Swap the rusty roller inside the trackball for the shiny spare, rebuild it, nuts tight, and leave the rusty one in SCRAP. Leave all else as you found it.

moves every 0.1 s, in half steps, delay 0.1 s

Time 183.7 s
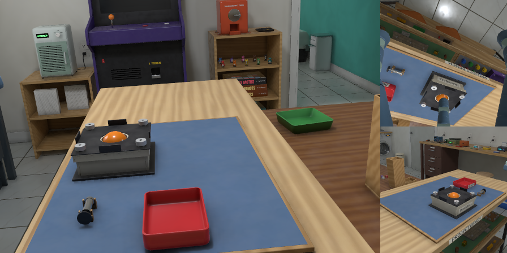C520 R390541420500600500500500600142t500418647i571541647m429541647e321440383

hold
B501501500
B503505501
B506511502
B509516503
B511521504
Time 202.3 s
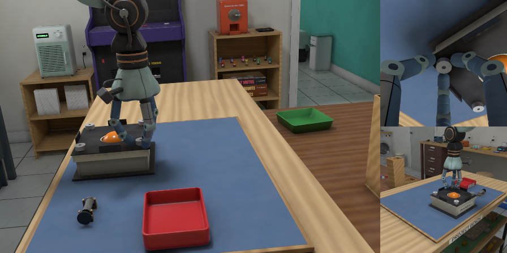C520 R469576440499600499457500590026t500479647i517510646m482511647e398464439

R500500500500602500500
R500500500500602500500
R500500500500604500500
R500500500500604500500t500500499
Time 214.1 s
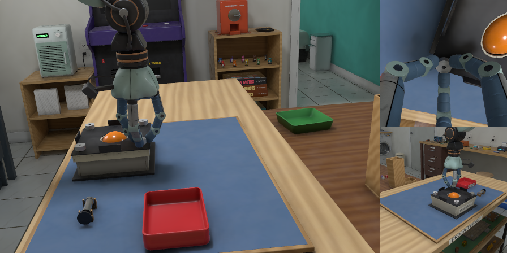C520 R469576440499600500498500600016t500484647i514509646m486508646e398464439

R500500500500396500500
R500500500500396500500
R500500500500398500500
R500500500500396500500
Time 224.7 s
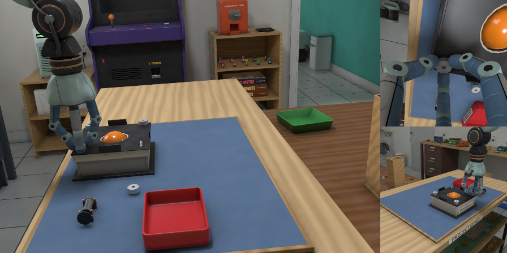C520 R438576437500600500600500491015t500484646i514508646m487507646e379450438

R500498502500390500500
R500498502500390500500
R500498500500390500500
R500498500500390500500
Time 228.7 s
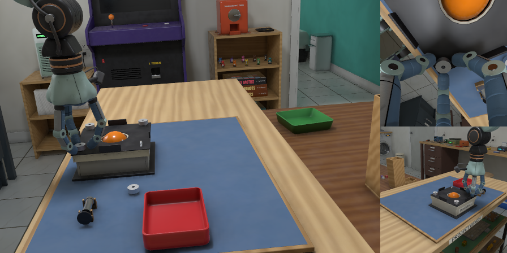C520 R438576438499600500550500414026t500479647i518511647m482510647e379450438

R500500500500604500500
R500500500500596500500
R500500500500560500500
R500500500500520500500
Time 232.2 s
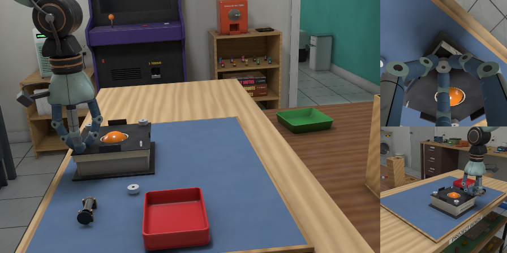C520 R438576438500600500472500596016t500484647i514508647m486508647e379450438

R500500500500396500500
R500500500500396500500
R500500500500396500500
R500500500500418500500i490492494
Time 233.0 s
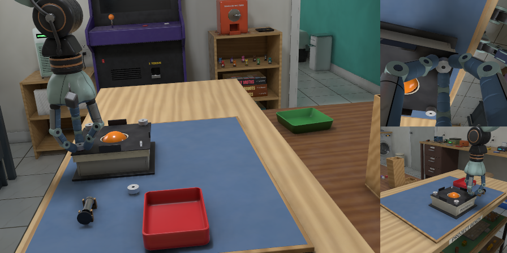C520 R438576438499600500403499522016t500484647i514508647m486508647e379450438

Rt500504498i496497498m505497498
R500502500500504500500t500501500i499500500m500499500
R500502500500528500500t500498500i502501500m498501500
R500500500500566500500t500496500i503502500m496502500
R500500500500594500500t500496500i504502500
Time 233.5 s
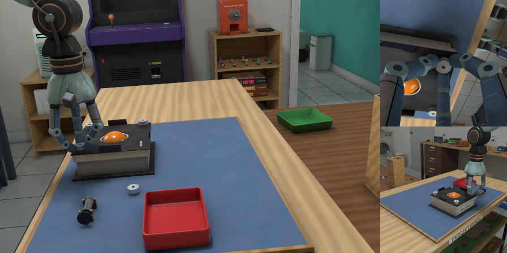C520 R438576438499600500405500531019t500483647i515508647m485509648e379450438

R500500500500602500500i502501500
R500500500500602500500t500499500i501501500
R500500500500602500500t500500499m500500499
R500500500500604500500
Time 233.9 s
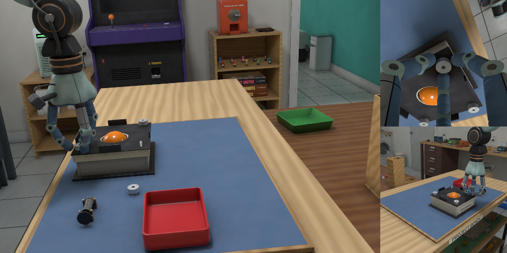C520 R438576438500600500450500587026t500479647i518510647m482510648e379450438

R500500500500604500500
R500500500500604500500
R500500500500602500500
R500500500500602500500
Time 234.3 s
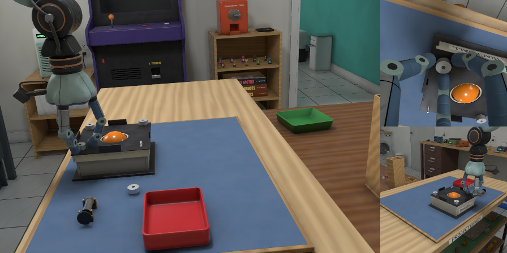C520 R438576438500600500526500596026t500479646i518510647m482510647e378450438

R500500500500604502500
R500500500502604502500
R500500500500604500500
R500500500500604500500
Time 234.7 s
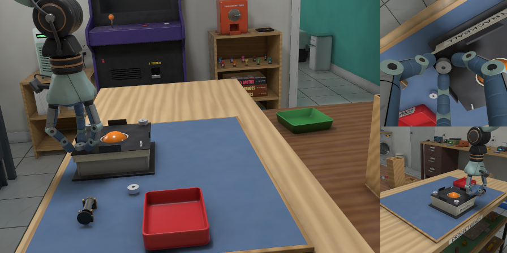C520 R438576438499600500587501550026t500479646i518510647m482510647e379450438

R500500500500602500500
R500500498500604500500
R500500500500602500500
R500500500500602500500
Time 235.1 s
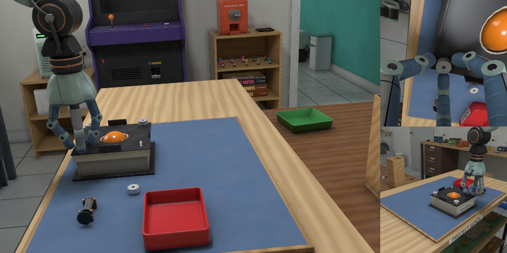C520 R438576438500600500597500474026t500479646i518510647m482510647e379450438

R500500500500602500500
R500500500500604500500
R500500500500602500500
R500500500500604500500
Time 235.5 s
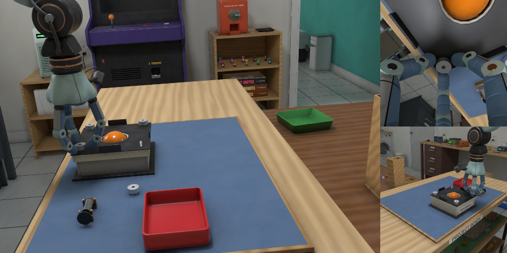C520 R438576438500600500551500414026t500479646i518510647m482510647e379450438

R500500500500602500500
R500500500500580500500
R500500500500538500500
hold
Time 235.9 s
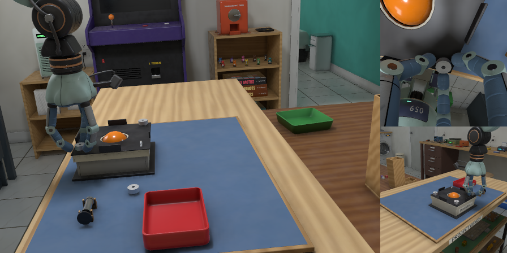C520 R438576438500600500482500402026t500479646i518510647m482510647e379450438

hold
Rt500505500i495497500m504498500
hold
Rt500505500i495497500m505498500
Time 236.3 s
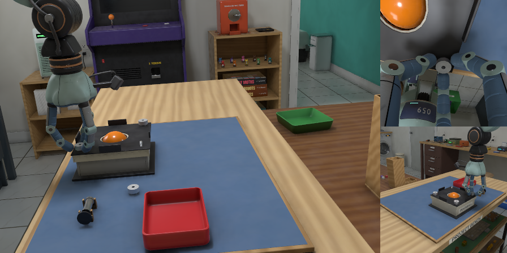C520 R438576438500600500478500403021t500482647i516509647m483509647e378450438

Rt500499500m502499500
Rt500503498i495497497m504497497
Rt500507497i491495495m508495495
R500500500500494500500t500510496i488493493m511493494
R500500500500458500500t500509496i489494494m511494495
R500500500500418500500
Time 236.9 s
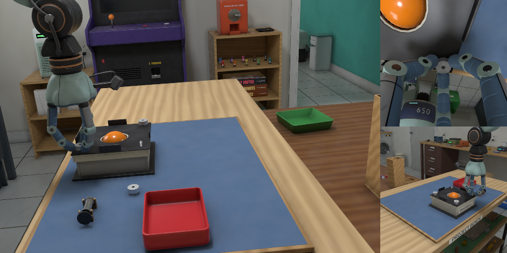C520 R438576438500600500479500402016t500484646i514508647m485508646e379450438

R500500500500398500500i490493494
R500500500500396500500i491492494
R500500500500398500500
R498500500500396500500
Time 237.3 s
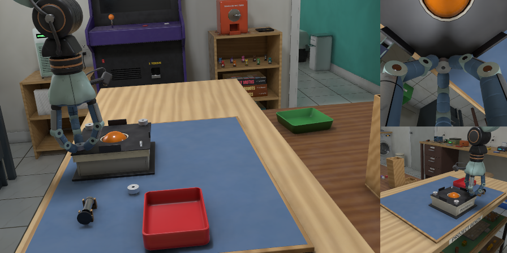C520 R438576438500600500547500412016t500484646i513509646m486508646e379450438

R498500500500396500500
R500500500500396500500
R500500500500396500500
R500500500500398500500
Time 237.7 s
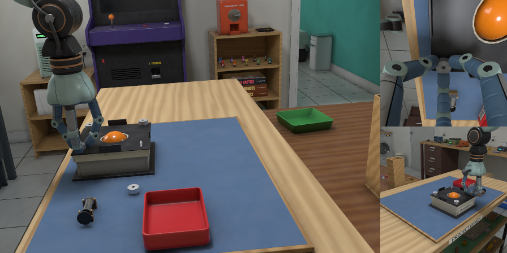C520 R438576438500600500596500471016t500484646i513508646m486508646e379450438

R500500500500396500500
R500500500500396500500
R500500500500396500500
R500500500500396500500
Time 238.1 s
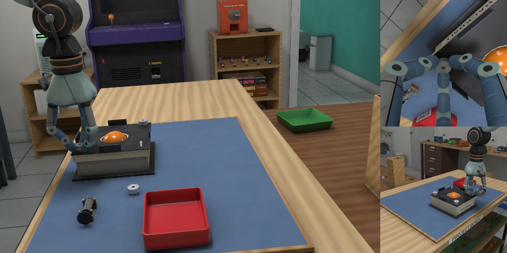C520 R438576438500600500588500547016t500484646i513508646m486508646e379450438

R500500500500398500500
R500500500500396500500
R500500500500396500500
R500500500500398500500i491491495
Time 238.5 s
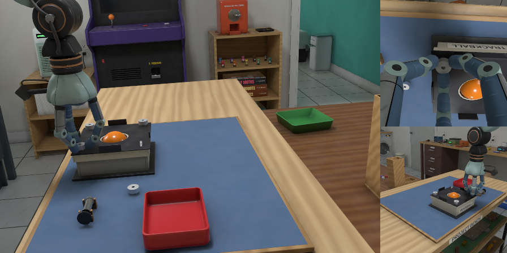C520 R438576438499600500529500596016t500484646i513508646m486508646e379450438

R500500500500396500500
R500500500500396500500
R500500500500398500500
R500500498500396500500
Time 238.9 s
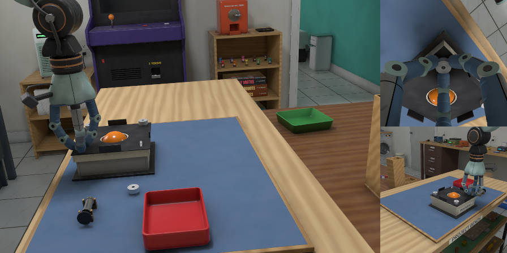C520 R438576438499600500453500589016t500484646i514508647m486508646e379450438

R500500498500394500500
R500500500500404500500
R500500500502442500500
R500500500502478500500
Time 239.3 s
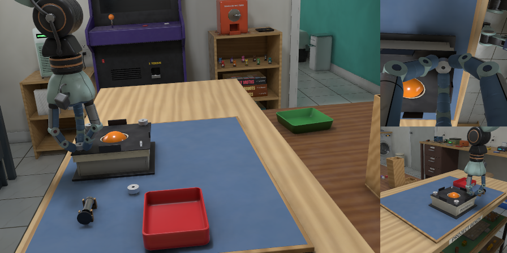C520 R438576438499600500405499531016t500484646i514508647m486508646e379450438

hold
hold
R500500500500504500500t500506498i493494496m508495496
R500500500500512500500t500502499i498498499m503498499
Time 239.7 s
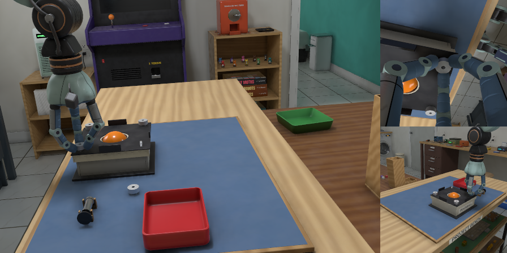C520 R438576438499600500402499522016t500484646i514508647m486508646e379450438

R500500500500546500500t500499500i501501500m499501500
R500500500498584500500t500497500i503502500m497502500
R500502500498600500500t500497500
R500502500500602500500
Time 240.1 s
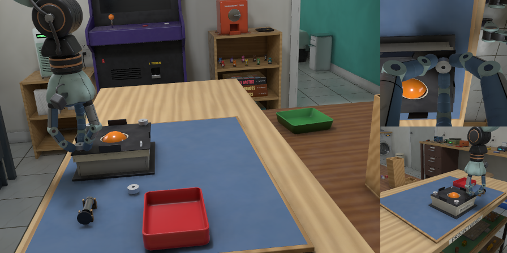C520 R438576438499600500416499554020t500481647i516508647m485510647e379450438

R500500500500604500500i502501500m498500500
R500498500500604500500m499500500
R500500500500602500500i501501500
R500500500500602500500
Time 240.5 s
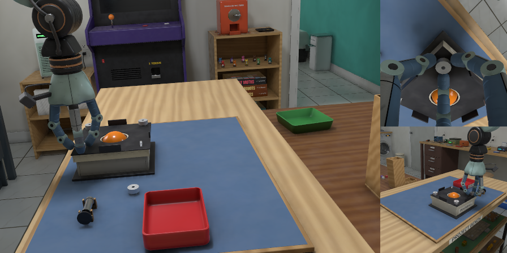C520 R438576438500600500478500598024t500480646i518510647m482510647e378450438

R502500500500602500500t500499500
R500500500500604500500
R500500500500604502500
R500500500500602500500
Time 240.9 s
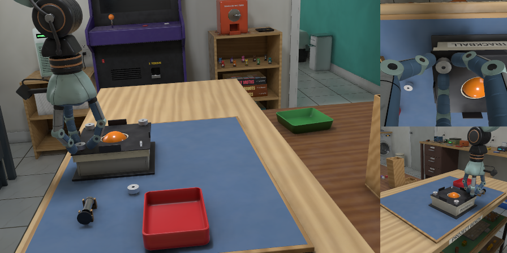C520 R438576438500600500553500585025t500479646i518510647m482510647e378450438

R500500500500604500500
R500500500500604500500
R500500500500602500500
R500500500500602500500
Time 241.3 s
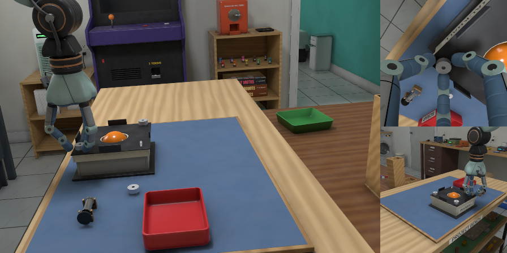C520 R438576438500600500597501522025t500479646i518510647m482510647e379450438

R500500500500604500500
R500500500500604500500
R500500500500604500500
R500500500500602500500
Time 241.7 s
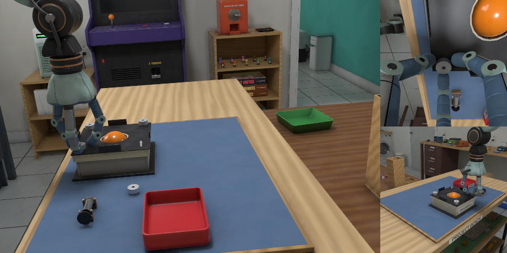C520 R438576438499600500585500447025t500479646i518510647m482510647e379450438

R500500500500602500500
R500500500500602500500
R500500500500604500500
R500500500500598500500
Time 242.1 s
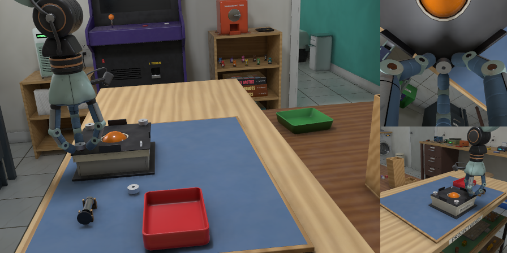C520 R438576438499600500524500403025t500479646i518510647m482510647e379450438

R500500500500560500500
R500500500500520500500
hold
hold
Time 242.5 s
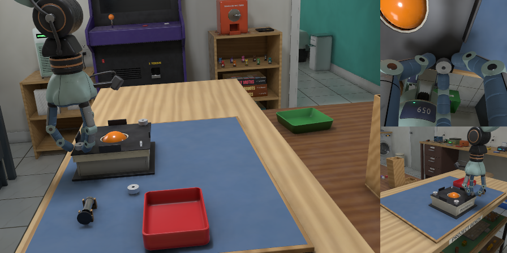C520 R438576438499600500477500403025t500479646i518510647m482510647e379450438

Rt500505500i495497500m504498500
hold
Rt500505500i495497500m504498500
Rt500505500i499500500m501500500
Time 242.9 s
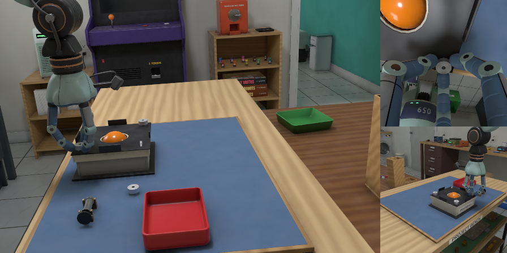C520 R438576438499600500478500403019t500483647i515509647m484509647e379450438

Rt500502499i496498498m504498498
Rt500505497i491495495m508495496
Rt500508496i487492493m512493494
Rt500508496
R500500500500492500500
R500500500500456500500i489493494
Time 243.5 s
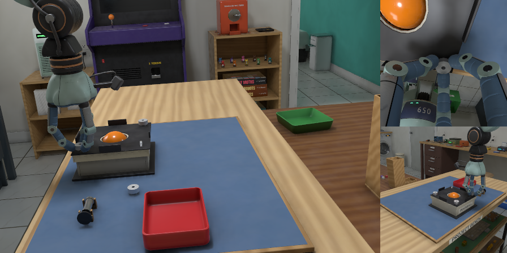C520 R438576438499600500478500402016t500484646i514508647m486508646e379450438

R500500500500418500500
R500500500500400500500
R500500500500396500500
R498500500500396500500
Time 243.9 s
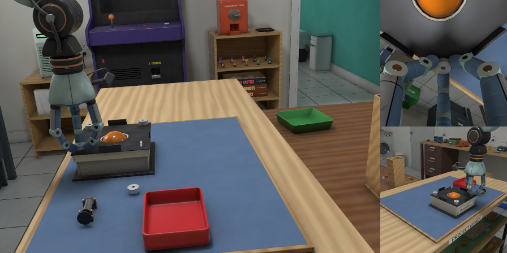C520 R438576438499600500538500407016t500484646i514508647m486508646e379450438

R498500500502396500500
R500500500502396500500
R500498500500396500500
R500498500500398500500
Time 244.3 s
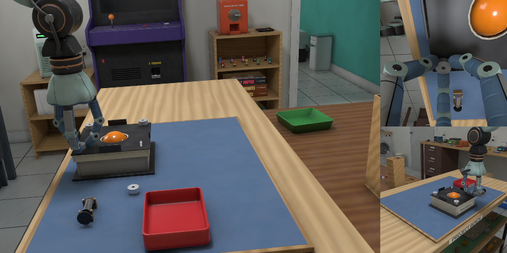C520 R438576438499600500592501462016t500484646i514508647m486508646e379450438

R500500500500396500500
R500500500500396500500
R500498500500396500500
R500498500500398500500
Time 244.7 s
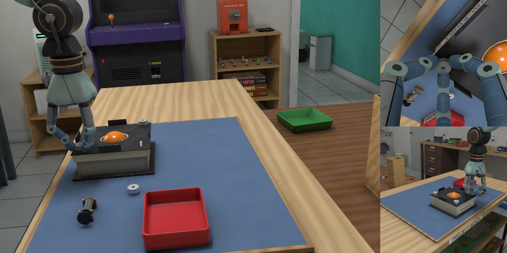C520 R438576438499600500592501538016t500484646i514508647m486508646e379450438

R500500498500398500500
R500500498500396500500i490492494
R500498500500396500500
R500498500500396500500
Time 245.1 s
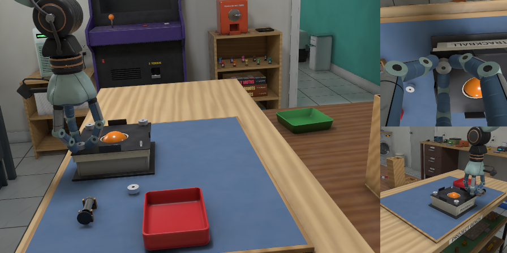C520 R438576438499600500539501592016t500484646i514508647m486508646e379450438

R500500500502396500500
R500500500502396500500
R500498500500396498500
R500498500500396498500
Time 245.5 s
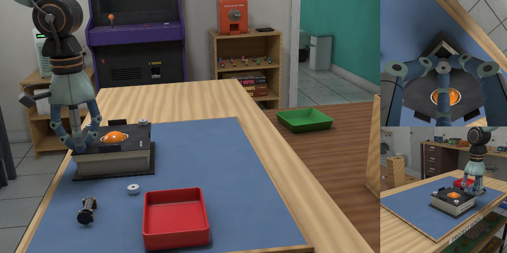C520 R438576438499600500462499593016t500484646i514508647m486508646e379450438

R500498500500396500500
R500500500500396500500
R500500500500402500500
R500496500500438500500
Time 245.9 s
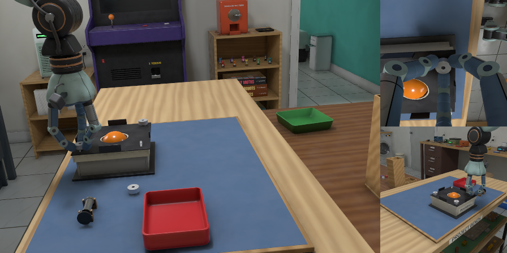C520 R438576438499600500408499539016t500484646i514507646m486508646e378450438

R500494500
R500492500
R500492500
hold
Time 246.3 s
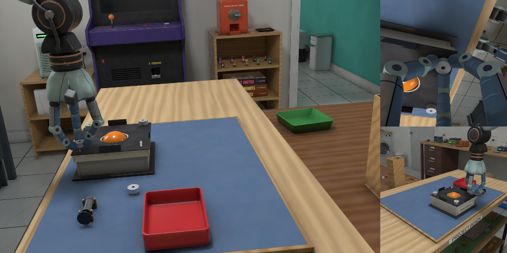C520 R438574438499600500403499522016t500484646i514507646m486508646e378450438

hold
hold
R499482496500522500500
R499466490500548500500
R497468478500572500500
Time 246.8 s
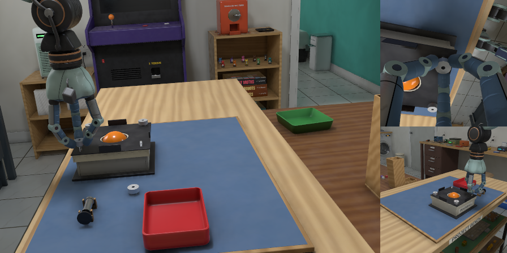C520 R438573437499600500404499529016t500484646i514507646m486508646e376449438

R498476466500590500500i490493495m510493495
R497486460500598500500
R497492458500600500500
R494498456500600502500
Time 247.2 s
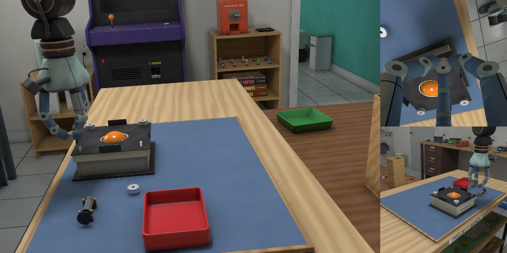C520 R437567431500600500440500580016t500484646i514507647m486508646e372447436

R494502456498600502500
R495510458498600500500
R497518460500600500500
R498526466500600500500
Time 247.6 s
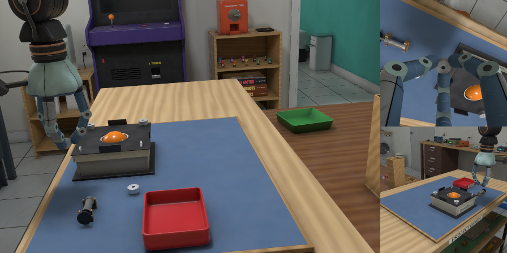C520 R436568421500600500512500599016t500484646i514507647m486508646e373447434

R499532474498600500500
R498538482498600500500
R498542488500600500500t500509496m509493494
R499544494500598500500
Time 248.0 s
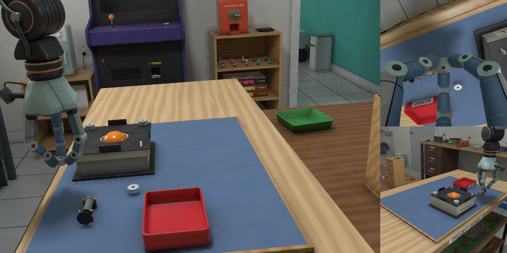C520 R436575415500600500577501564016t500484646i514507647m486508646e377450431

R500546498500600500500
R500544500500596500500
R500542500500586500500
R500536500500552500500
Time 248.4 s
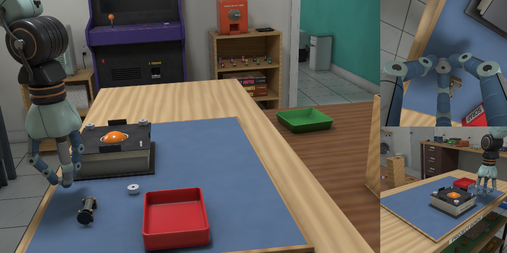C520 R435585415499600500600501495016t500484646i514507647m486508646e384454429

R500528500500518500500m508493496
R498516500
hold
hold
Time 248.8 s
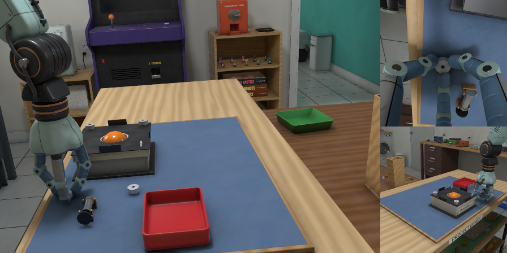C520 R435591415499600500596501471016t500483646i513508647m487508646e388457428

Rt500507497i494494497m506494497
Rt500502499i498498499m502498499
Rt500499500i501501500m499501500
Rt500497500i503502500m497502500
Rt500495500i504502500m496503500
Rt500494500i506503500m494503500
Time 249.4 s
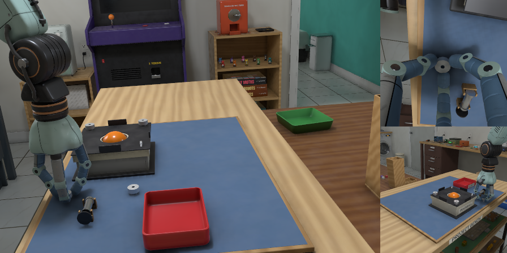C520 R435591415499600500596501472020t500481647i515509647m485509646e388457428

Rt500497500m496502500
hold
hold
hold
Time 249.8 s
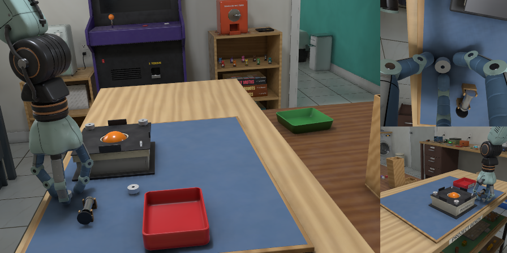C520 R435591415499600500596501472031t500476647i520512647m480512646e388457428

R500476500500506500500
R500448502500518500500
R501422504500548500500
R500410512500580500500
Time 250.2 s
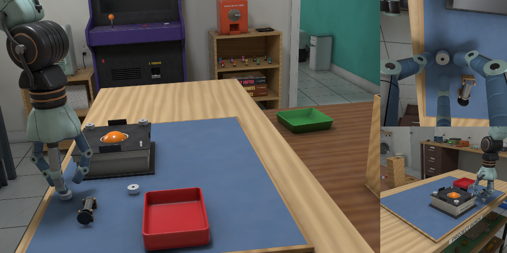C520 R435583415499600500592501461031t500476647i521512647m480512646e384454429

R499418540500596500500
R499440573500600500500
R500466595500602502500
R501488603502602502500
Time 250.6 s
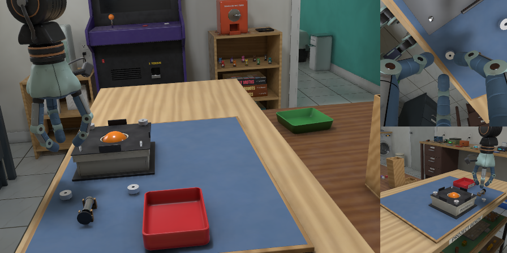C520 R435567426500600500544500410031t500476647i521512647m480512646e372447434

R501500601502598500500
R500502595500590500500
R500500583500578500500
R501500568502564500500
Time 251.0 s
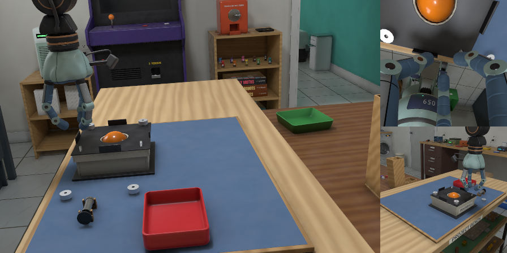C520 R436567448500600499475499403031t500476647i521512647m480512646e371446440

R499502553502552500500
R499502542502542500500
R501502538502536500500
R501502536502536500500
